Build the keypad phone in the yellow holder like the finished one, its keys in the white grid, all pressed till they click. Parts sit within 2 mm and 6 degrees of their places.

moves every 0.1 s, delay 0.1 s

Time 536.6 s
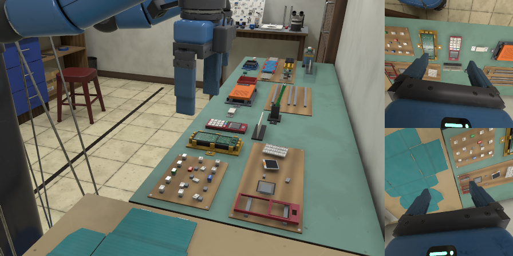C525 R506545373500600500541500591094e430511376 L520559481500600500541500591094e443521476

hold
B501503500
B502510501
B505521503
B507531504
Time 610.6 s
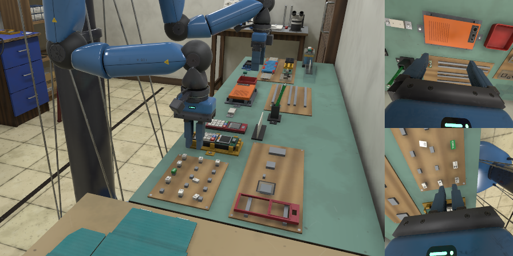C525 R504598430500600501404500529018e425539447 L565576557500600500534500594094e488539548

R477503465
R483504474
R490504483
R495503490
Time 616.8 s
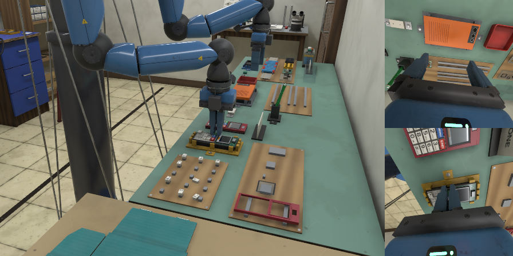C525 R521602461501600500595499470009e442540446 L564577557500600500534500594094e488539548

R500500500500500500500
hold
R499499500
hold
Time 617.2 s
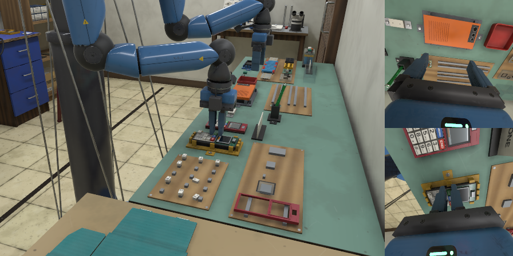C525 R521602460500600500595500470015e443540446 L565576557500600500534500594094e488539548

hold
hold
R500493500
R499488498500500500503
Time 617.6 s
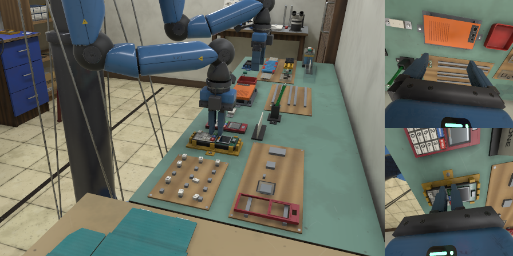C525 R521602460500600500595500470015e442540446 L565576557500600500534500594094e488539548

R496491489500499500500
R491497478500497500500
R487499465500496500500
R482500454500495500500
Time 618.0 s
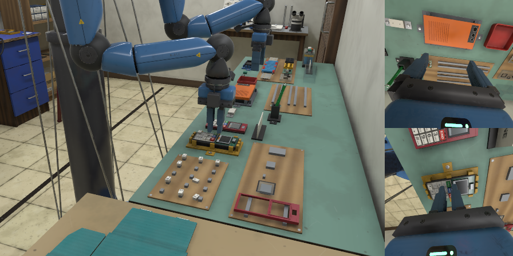C525 R519598455500600500596500472018e440540445 L565576557500600500534500594094e488539548

R481501450500495500500
R482502453500496500500
R486503464499497500500
R491505477
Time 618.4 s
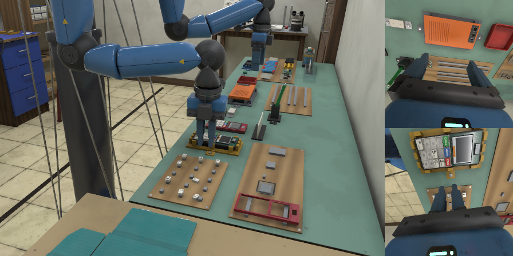C525 R512599435500600501598500479018e433540445 L565576557500600500534500594094e488539548

R495504487
R497503493
R499501497
hold
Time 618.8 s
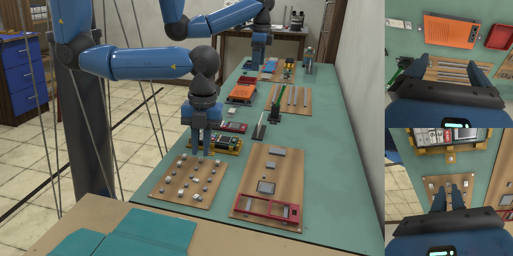C525 R509600427500600500598500480018e431540446 L565576557500600500534500594094e488539548

hold
hold
hold
R500506500
R500512500
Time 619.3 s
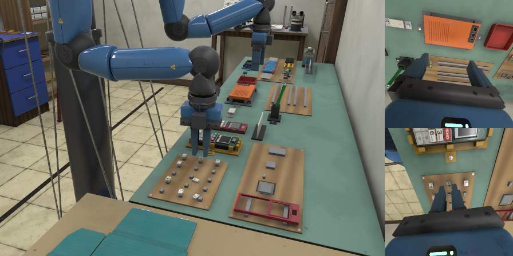C525 R509601427500600500598500480018e431540446 L565576557500600500534500594094e488539548

R500511500
R500507500
hold
hold
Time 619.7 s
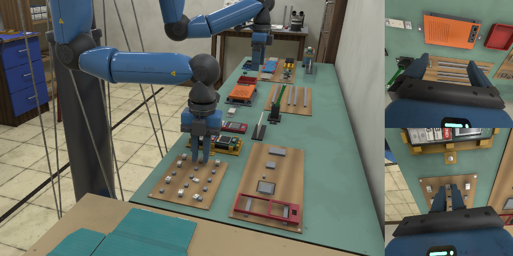C525 R509605427500600500598500480018e432540446 L565576557500600500534500594094e488539548

R500500500500500500483
hold
hold
hold
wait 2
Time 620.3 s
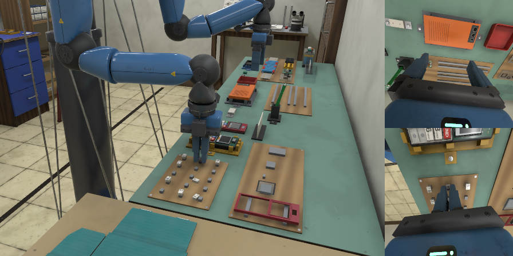C525 R509605427500600500598500480009e432540446 L565576557500600500534500594094e488539548

hold
hold
R500492500
R500485502500498500500
R501485508500489500500
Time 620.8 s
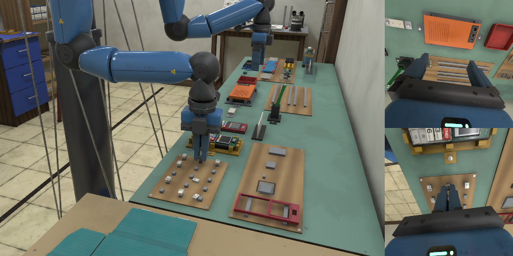C525 R509602427500600500598500480009e432540446 L565576557500600500534500594094e488539548

R503489515500478500500
R504493518500465500500
R503496518501455500500
R503498517501451500500
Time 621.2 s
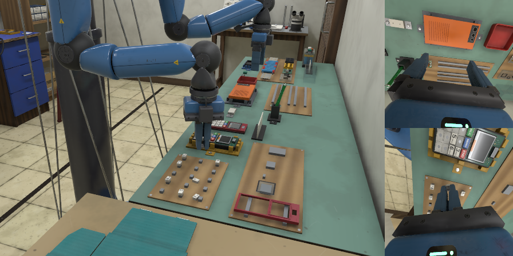C525 R510598434500600500597500522009e431540446 L565576557500600500534500594094e488539548

R503500516500450500500
R503500516500450500500
R503500516500450500500
R503500516500450500500
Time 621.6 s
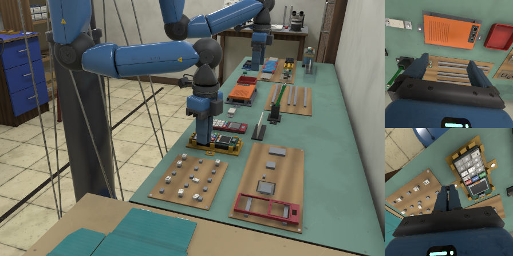C525 R511598441500600500554500584009e431540445 L565576557500600500534500594094e488539548

R503500516500451500500
R503499516500450501500
R503499515500450501500
R504500515501450500500
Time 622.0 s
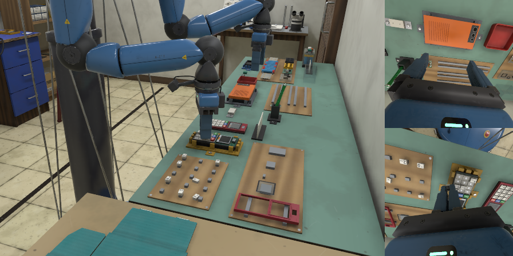C525 R513598448500600500480500598009e433540445 L565576557500600500534500594094e488539548

R504500516501451500500
R503500518500451500500
R503501519500453500500
R503502517500465500500
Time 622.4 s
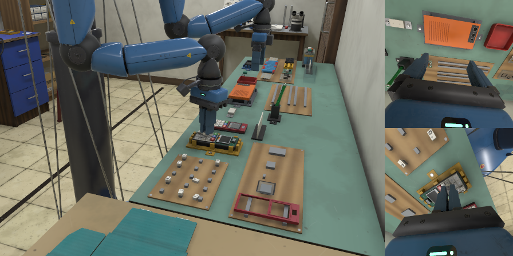C525 R514598456500600500418500558009e435540445 L565576557500600500534500594094e488539548

R503502515500478500500
R502502511501488500500
R501501506501495500500
hold
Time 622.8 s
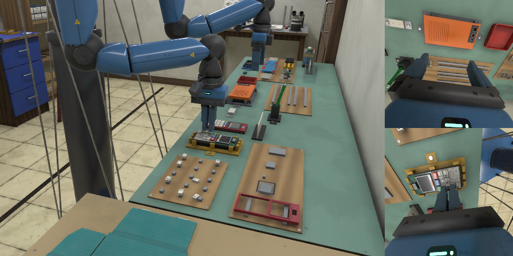C525 R515599462500600500405500530009e437540445 L565576557500600500534500594094e488539548

R500500501
hold
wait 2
R500505500
R500509500
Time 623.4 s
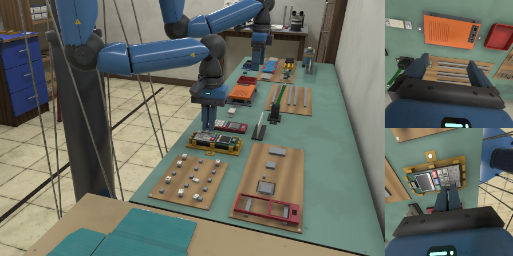C525 R515599462500600500405500530009e437540445 L565576557500600500534500594094e488539548

R500511500
R500511500
R499511499
hold
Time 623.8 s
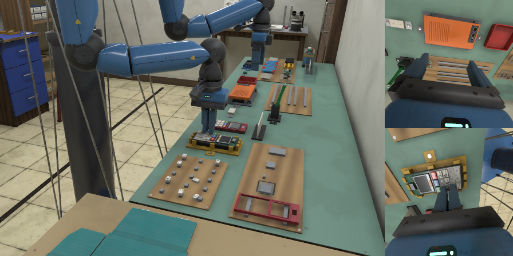C525 R515602462500600500405500530009e438540445 L564576557500600500534500594094e488539548

hold
R499505500
R499501500500499500510
R499500500500499500506
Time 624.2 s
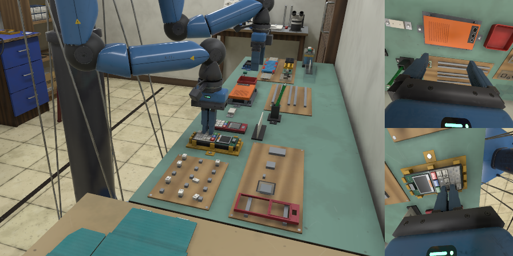C525 R515602462500600500405500530009e438540445 L564577557500600500534500594094e488539548

hold
hold
hold
hold
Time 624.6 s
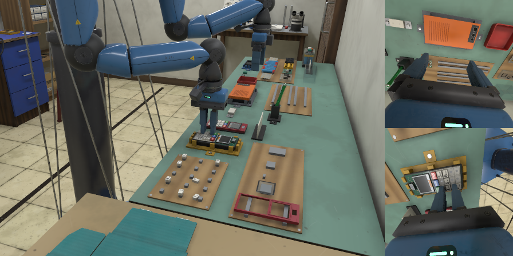C525 R515602462500600500404500529015e437540445 L565576557500600500534500594094e488539548

hold
hold
R500492500
R499487498500500500503
R495491491
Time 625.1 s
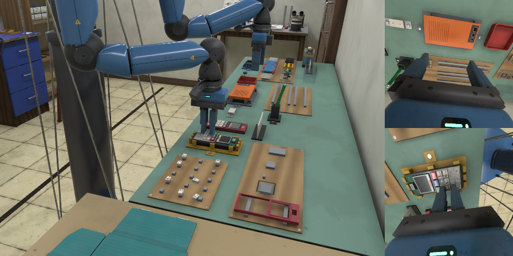C525 R515601462500600500404500529015e437540445 L565576557500600500534500594094e488539548

R490497481
R484499469
R479500459
R476500454
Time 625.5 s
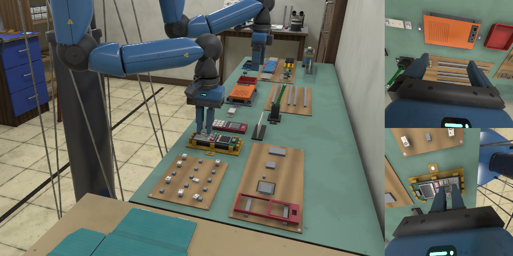C525 R511598454500600500404500529018e432540444 L565577557500600500534500594094e488539548

R475500454
R477501456
R479502460
R484503470
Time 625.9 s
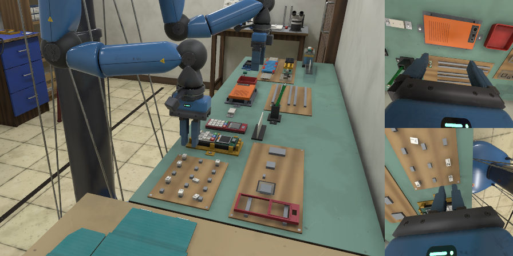C525 R501598433500600501404500529018e422539447 L565576557500600500534500594094e488539548

R491504480
R495504488
R497502494
hold
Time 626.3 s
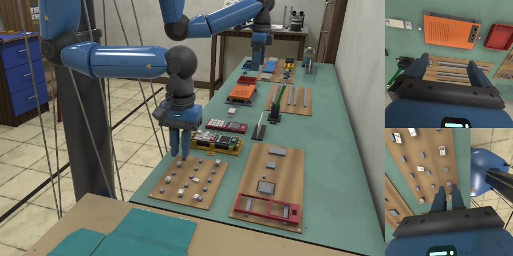C525 R496600424500600500404500529018e421539450 L565576557500600500534500594094e488539548

hold
hold
R500500500
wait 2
R500506500500501500500
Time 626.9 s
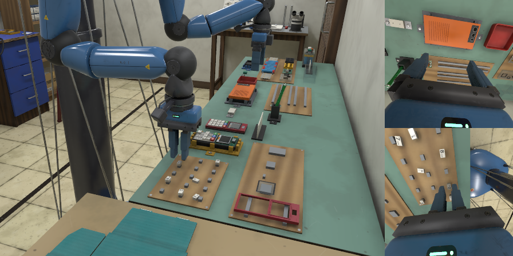C525 R496600423500600500404500529018e421539450 L565576557500600500534500594094e488539548

R499512500500502500500
R499511500
R500507500
hold
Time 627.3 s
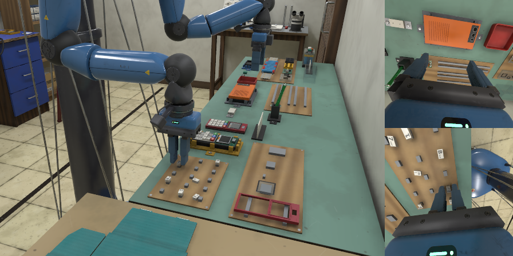C525 R496604423500600500405500531018e421539450 L565576557500600500534500594094e488539548

hold
R500500501500500500490
hold
R499500500
hold
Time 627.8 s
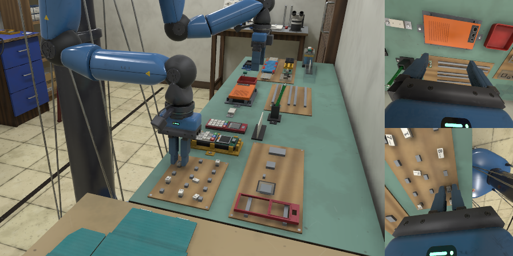C525 R496605423500600500405500531018e421539450 L565576557500600500534500594094e488539548

hold
hold
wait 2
R500492500
R501485501
